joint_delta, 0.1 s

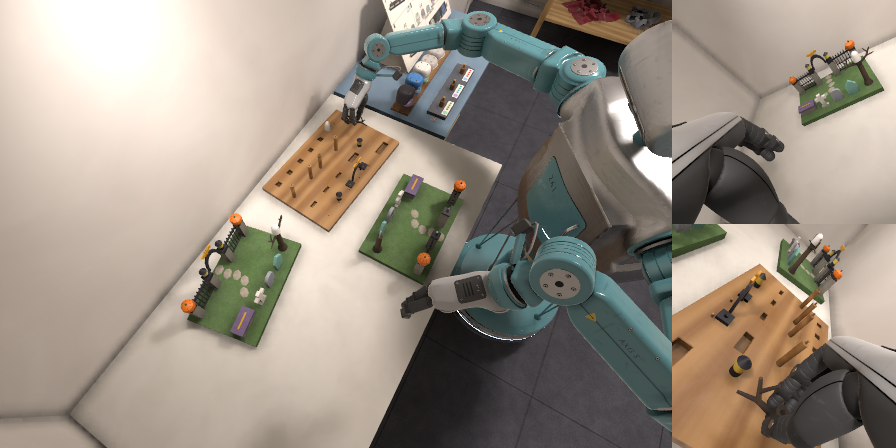R joints 90 61 -82 65 112 -58 -48, 610 -425 69, 0 0 -100, 74 67 -1, 8, tips 15 35 125, 21 57 126, 4 59 125. L joints 136 55 -95 106 86 -83 51, 548 256 323, 0 0 -100, -100 0 0, 96, tips 15 12 123, 21 -106 124, 4 -106 125. Torso joints 206. Base. Camera 729 392 941, -2 -45 -89, -100 9 -2

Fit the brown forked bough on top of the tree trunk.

R570529455611435527678492t501506498i499495498m500499500 L501500501500501499500500 B500500500
